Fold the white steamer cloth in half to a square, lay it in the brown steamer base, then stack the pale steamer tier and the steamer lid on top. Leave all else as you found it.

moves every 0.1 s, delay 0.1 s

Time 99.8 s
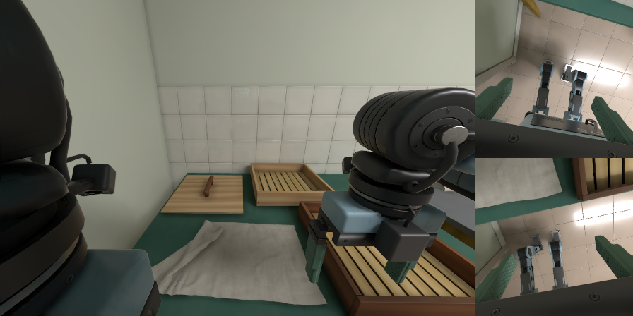C520 R538558286500600500600500500110e611519265 L471549256500600500600500499110e399518277 E500520

hold
R500498500e500503502 L500498500
R500493500e499507507 L500494500e500494499
R500487500e497507509 L500487500e500489499
R500482500e496502508 L500482500e500483498
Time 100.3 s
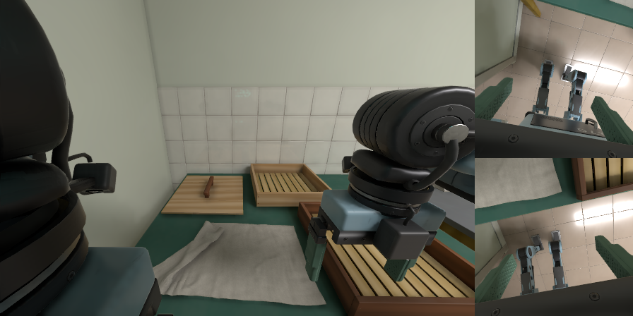C520 R538558286500600500600500500110e611522266 L471549256500600500600500499110e399518277 E500520

R500478500501500500500e495496507 L500477499501500500500e500479497
R500472499e494492506 L500473499e501476496
R500472499e494490505 L500473499e500476496
R500475500e495487503 L500474500e500476495
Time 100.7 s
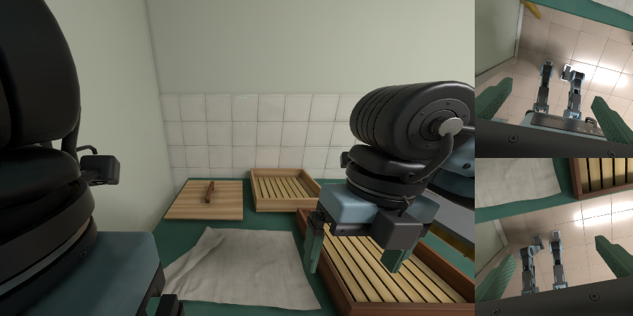C520 R538557289500600501600500500110e609531272 L471548259500600501600500499110e400520278 E500520

R500477500e496486501 L500477500e499478495
R500480500e496487501 L500481500e499481496
R500480500e496487500 L500480500e499481496
R500481500e497486499 L500480500e499480496
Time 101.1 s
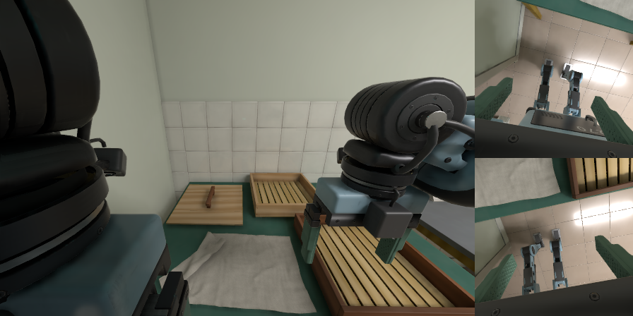C520 R538556292500600501600500500110e607535276 L471547262500600501600500499110e399520279 E500520

R500479500e497485499 L500479500501500500500e499479495
R500480500501500500500e497484498 L500481500e499479495
R500479499e497484497 L500480499e498479494
R500478499e497482496 L500478499e498477493
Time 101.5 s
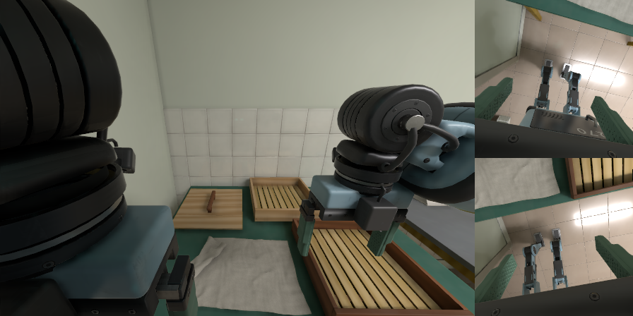C520 R538557295500600501600500500110e606537279 L471548265500600502600500499110e399519281 E500520

R500479500e497480494 L500478500e498478492
R500482501e498479492 L500481501e498479491
R500487501499500500500e499481491 L500486501499500500500e497483491
R500493501e499488493 L500492501e498490494
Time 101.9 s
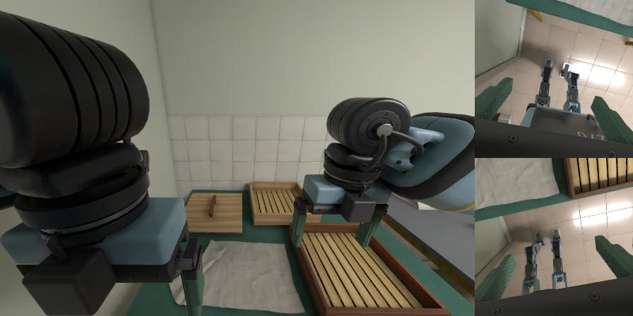C520 R538561303500600501600500500110e605542284 L471551273500600501600500499110e398523285 E500520

R500500501499500500500e499497497 L499498502499500500500
L499501502499500500500
R500500501
R500497500500500500500
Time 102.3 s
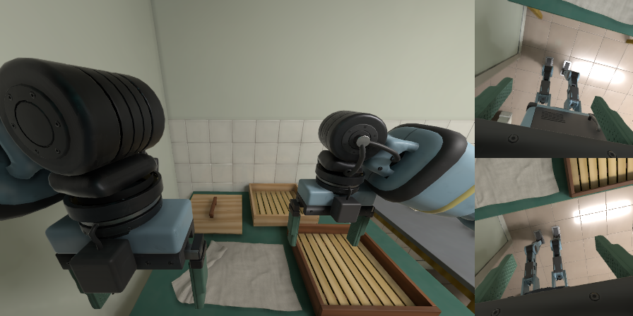C520 R538564306500600500600500500110e605544285 L471555277500600499600500499110e397525286 E500520

hold
hold
B500498502
B501496505
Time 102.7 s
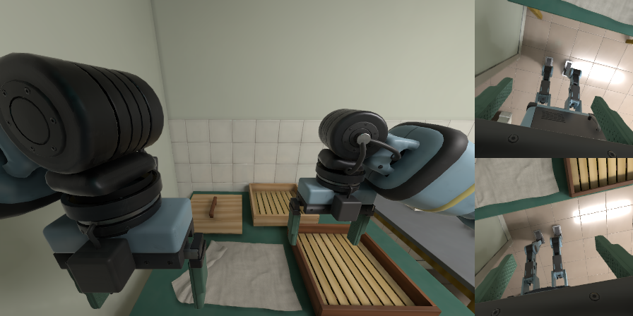C520 R538564306500600499600500500110e604543285 L471554277500600500600500499110e397525286 E500520

B502492509
B503489512
B504485516
L501500500 B505482519
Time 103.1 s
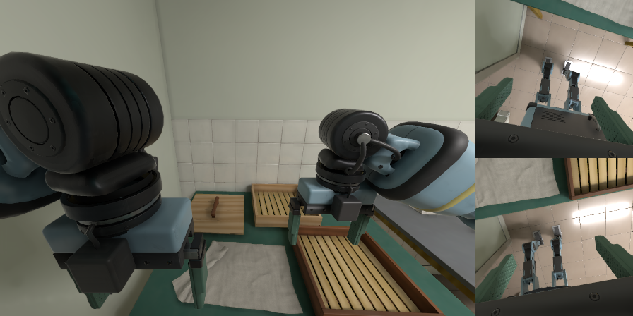C520 R538564306500600500600500500110e605543285 L471554277500600500600500499110e398525286 E500520

R501500500 B506479523
B507476526
B508474529
B508472532
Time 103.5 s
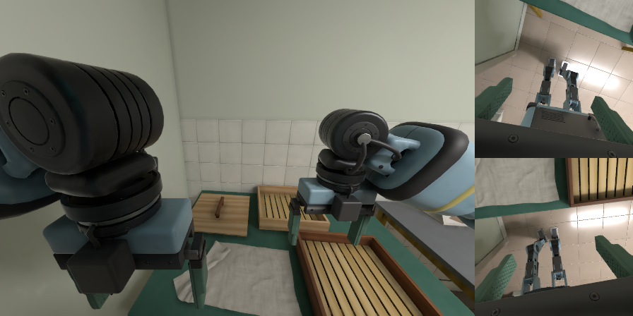C520 R538564306500600500600500500110e604543284 L471554277500600500600500499110e397525287 E500520

B509470534
B510467536
B510466537
B510464539
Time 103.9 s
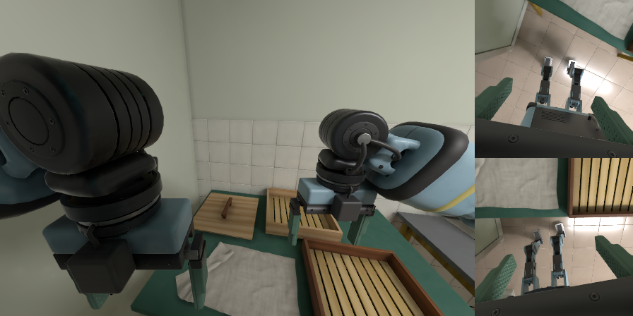C520 R538564306500600500600500500110e604543283 L471554277500600500600500499110e397525287 E500520

B511463541
B512463542
B512462542
B511462542
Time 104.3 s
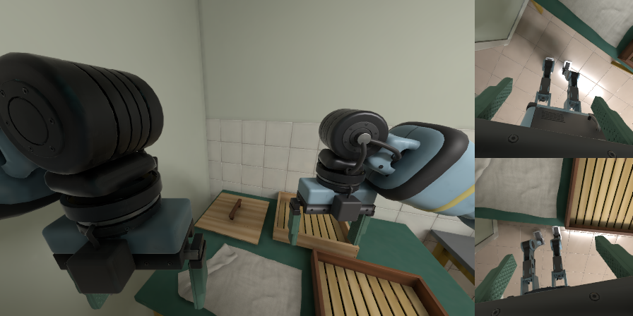C520 R538564306500600500600500500110e603543283 L471554277500600500600500499110e396525287 E500520

B511462542
B511463541
B511463541
B511464540
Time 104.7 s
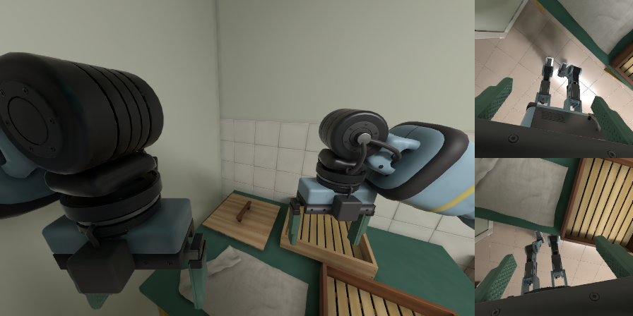C520 R538564306500600500600500500110e604543283 L471554277500600500600500499110e396525287 E500520

B510466538
B510467536
B509469534
B508471532
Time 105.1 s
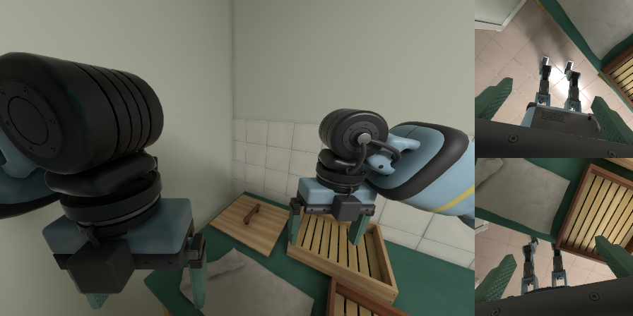C520 R538564306500600500600500500110e604543283 L471554276500600500600500499110e397525287 E500520

B508474529
B507476527
B506479524
B505482520
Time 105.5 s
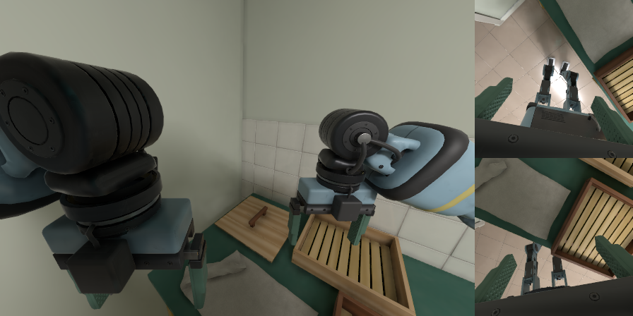C520 R538564306500600500600500500110e604543284 L471554276500600500600500499110e397525287 E500520

B504485516
B503488513
B502491510
B501495505
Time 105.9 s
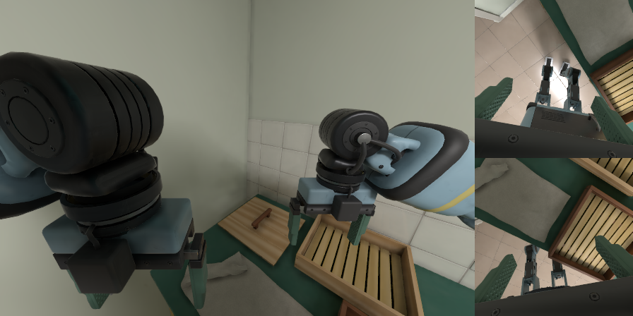C520 R538564306500600500600500500110e604543285 L471554276500600500600500499110e397525286 E500520

hold
hold
hold
hold
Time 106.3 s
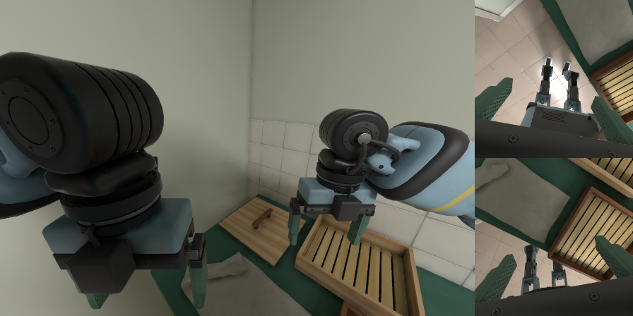C520 R538564306500600500600500500110e605543285 L471554276500600500600500499110e398525286 E500520

hold
R498509506500503500496e500499500 L501511505500503500496e497501499
R494520514500506500488e500497499 L502523510500506500488e495502499
R490532522500509500500e498495500 L503535517500509500500e494506500
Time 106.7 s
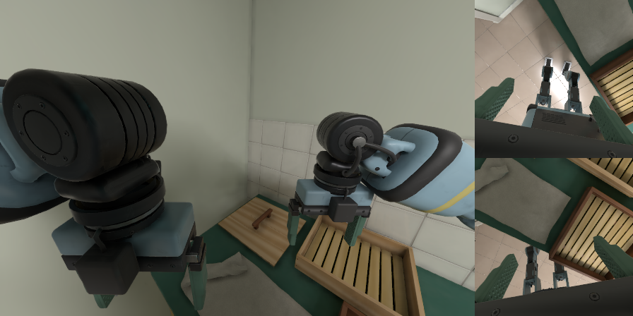C520 R537567308500600500600500497100e604543285 L471558278500600500600500496100e397525286 E500520

R488539528500512500491e495494502 L504545522500512500491e496516504
R487546532500514500500e489505507 L504553525500513500500e499529509
R486548535501514500491e484516511 L504554526500514500491e501535510
R485551535501514500500e481522513 L505556527500515500500e502536509
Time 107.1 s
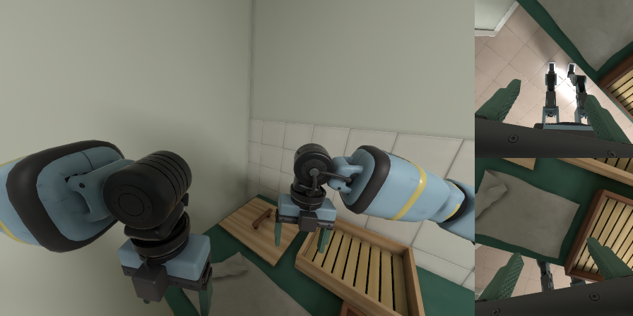C520 R532585321500600499598500478083e602543287 L473578288500600500598500478083e396532288 E500520

R485551534500515501491 L505556527500515500491e503534507
R486550534500515501500 L505555526501514500500
R486549534501515500492 L505555526501514500492
R485551534501515500500 L505557526500515500500
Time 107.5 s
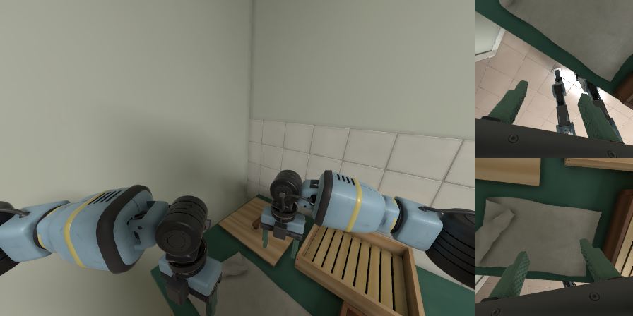C520 R526607336500600499590500457065e592552292 L475603300500600500590500457065e397548291 E500520

R485551535501515500492 L504556527500515499492
R486549532501513500500 L504554526501513499500e510525503
R487548528501512500496 L505553523501512500496
R489546522500510500500 L505549518501510500500
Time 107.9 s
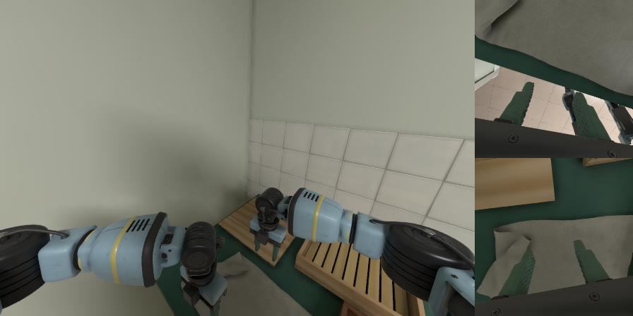C520 R520628350500600500579500439051e578563296 L477627311500600499579500439051e401561292 E500520

R491542516501508500500 L504543514501507500500
R493539509501505500500 L503539510500504500500
R496535504 L502536506500502500500
R498529501500501501500 L502529504e507512499
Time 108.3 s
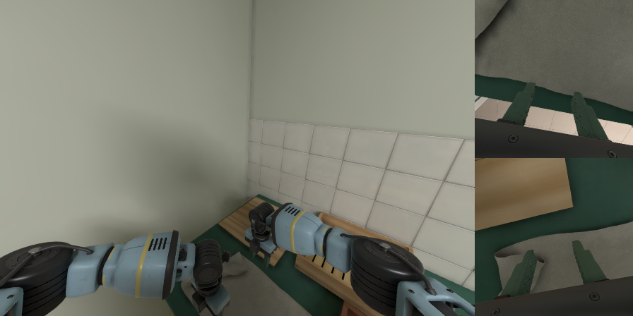C520 R517646356500600500573500431051e564572296 L479646316499600499573500431051e407571293 E500520

R498523499 L501522502
R499513499 L501512501
hold
hold
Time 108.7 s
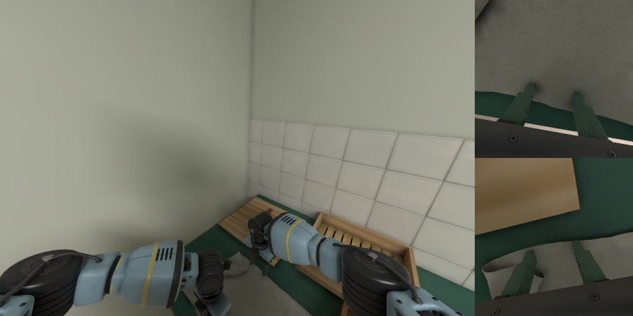C520 R516654356499600500572500431051e559578295 L479654317499600500573500431051e409576292 E500520

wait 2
R499503500 L499503500
R498506499 L499506500
R498507498 L500507500
R499507498 L501506500
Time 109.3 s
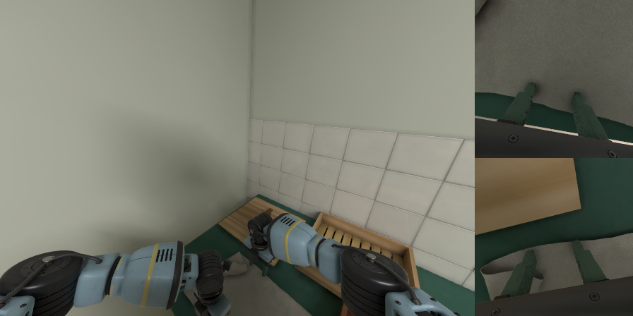C520 R516655355499600500572500431051e559578295 L479656317500600500573500431051e409576292 E500520

R499506499 L500507500500500500497
R500506500 L500506500
R500507500500500500497 L500505500
R500506500500500500496
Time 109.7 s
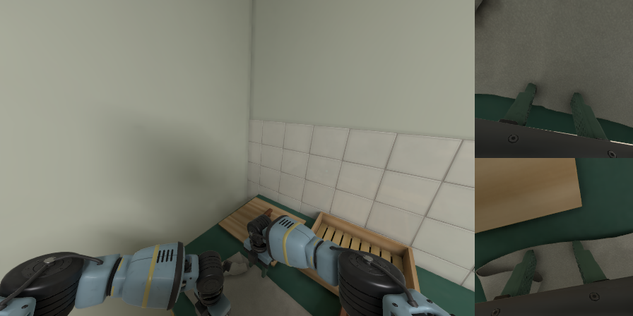C520 R515657356500600500572500431051e558579295 L479656318500600500572500431049e410577293 E500520

hold
R500505500 L499504500
L499504500500500500503
hold
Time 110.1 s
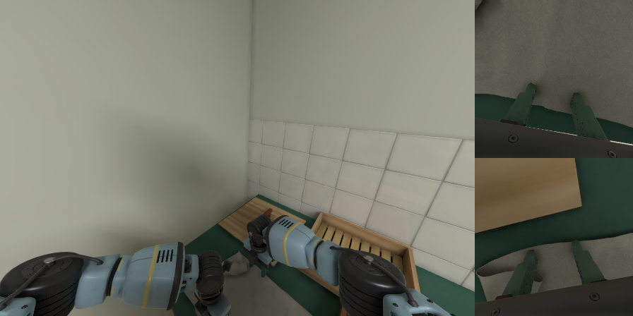C520 R515657355500600500572500431048e558579295 L479656317500600500573500431048e410577293 E500520

L500504500
hold
R500505500500500500503
hold
hold
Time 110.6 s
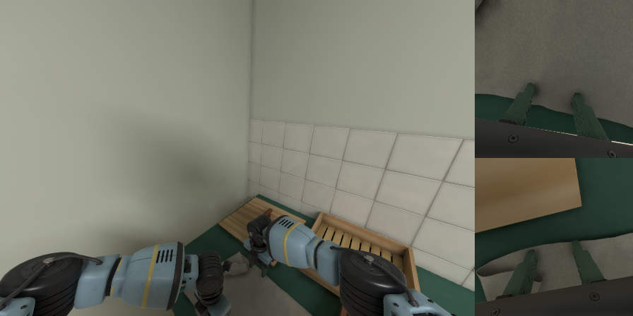C520 R515657355500600500572500431048e558579295 L479656317500600500572500431050e409577293 E500520

hold
R500505499499500500490 L500504501500500500490
R499505499499500500490 L501504501500500500490
R500505499500500500490 L500504501500500500490
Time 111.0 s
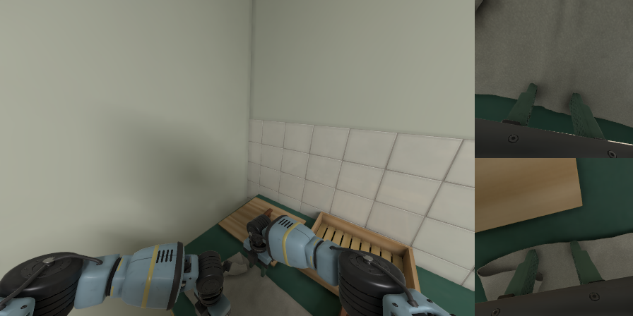C520 R515657355500600500572500431041e558579295 L479656318500600500572500431041e409577292 E500520

R500505499500500500490 L500504501500500500490
R500505499499500500490 L500504501500500500490
R500505500499500500490 L500504500500500500490
R500505499500500500490 L499504500500500500490
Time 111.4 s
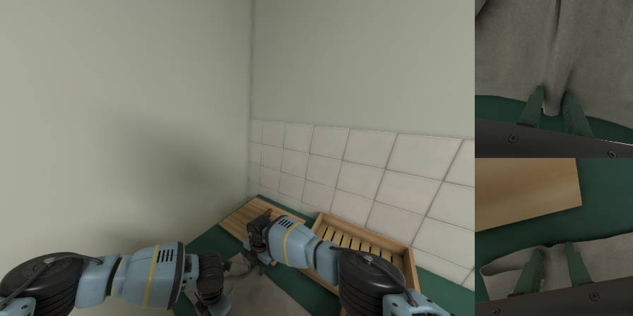C520 R515657355500600500572500431025e558579295 L480656318500600500572500431023e410577293 E500520

R501505499500500500490 L499504500500500501490
R501503499499500500490 L499503500500500501491
R500501500499500500493 L499501500500500500493
R500498500500500500494 L499497501
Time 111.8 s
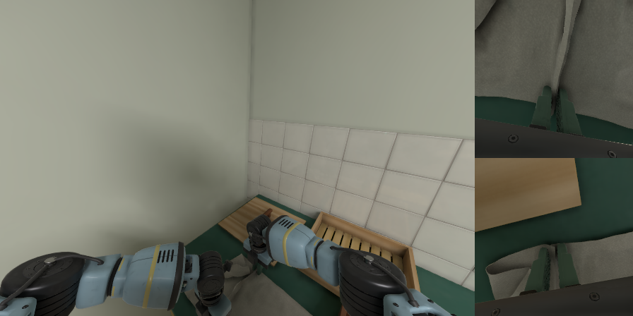C520 R515657355500600500572500431006e558579295 L480656317500600500572500431005e410577293 E500520

R500493500 L500492501500500500495
R501486500500500500495 L500486500
R500484500 L500484499
R500490500 L500490499
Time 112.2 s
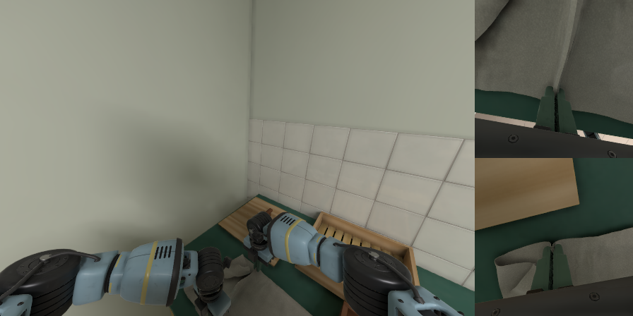C520 R515652355500600500572500431002e560577295 L479651317500600500572500431002e409575292 E500520

hold
hold
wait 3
L500501500
R499502499
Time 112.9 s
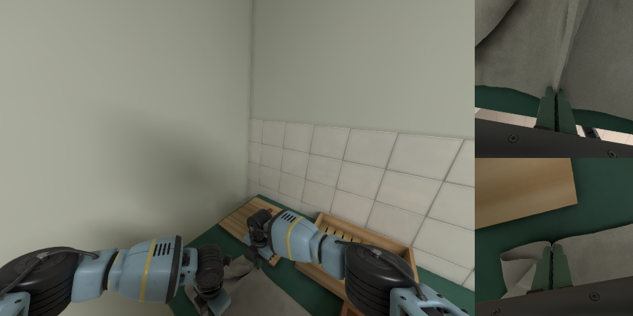C520 R515651355500600500572500431002e561576296 L479650317500600500572500431002e408574293 E500520

L500501500
hold
hold
R500488500 L500489500
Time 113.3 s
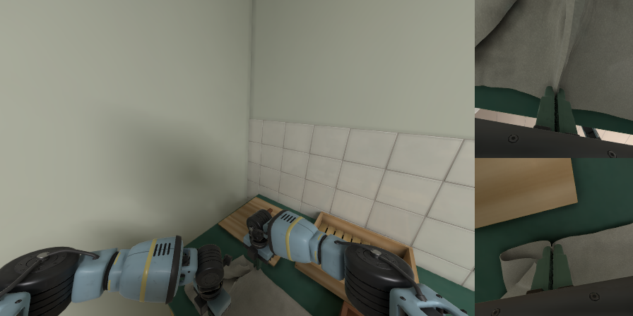C520 R515651355500600500572500431002e561576296 L479650317500600500572500431002e408574293 E500520

R500475500 L500476500
R501461500 L500463500e495479503
R501455497 L500457498e494475503
R501450495500502500500 L500452497500501500500e494474502
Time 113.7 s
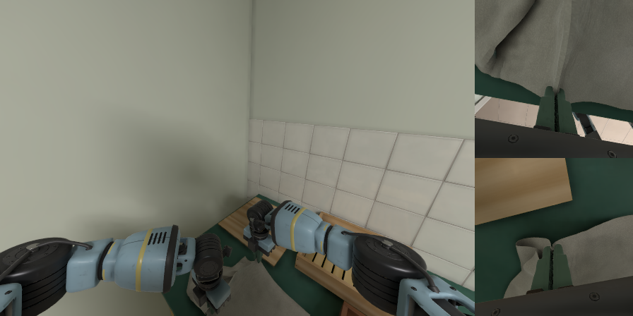C520 R515638355500600500572500431002e564571297 L479638317500600500572500431002e407569293 E500520

R502451490499503500500 L499452495499503500500e493475501
R503451485499504499500 L498452492499504500500e492476500
R504453480499506499500 L498454488499506499500e492478499
R505454476498508499500 L498455486499507499500e492478498
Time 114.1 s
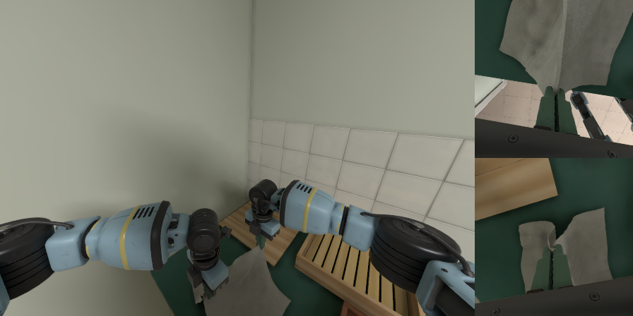C520 R516619351500600500570499428002e572560298 L479619315500600500570500428002e404558294 E500520

R506458473498508499500 L497458484498508499500e493479497
R506460469498509499500 L497460483498510499500e493480496
R507463465497511499500 L497463481497510499500
R507467461497512499500 L497467479497511499500
